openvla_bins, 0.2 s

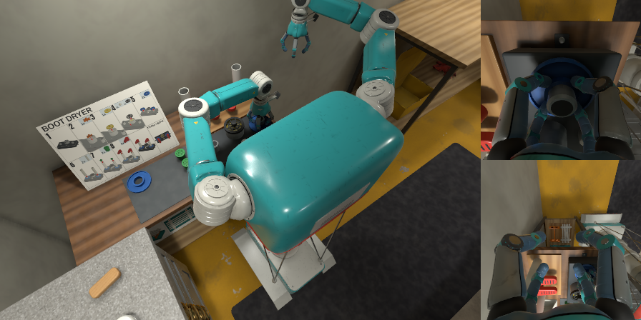R 230 -469 1059, 5 53 85, -22 83 -51, 60, tips 0 -37 123, 37 0 123, 0 37 123, -37 0 123. L 86 -168 1095, 5 53 85, 98 14 -15, 42, tips 0 28 123, 27 0 123, 0 -28 123, -28 0 122. Base. Camera 914, -6 -53 -85

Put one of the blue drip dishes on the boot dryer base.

128 128 128 128 128 128 122 128 128 128 128 128 128 128 128 128 128 128 128 128 130 129 128 128 128 54 128 128 128 128 128 128 128 128 128 128 128 128 128 128 128
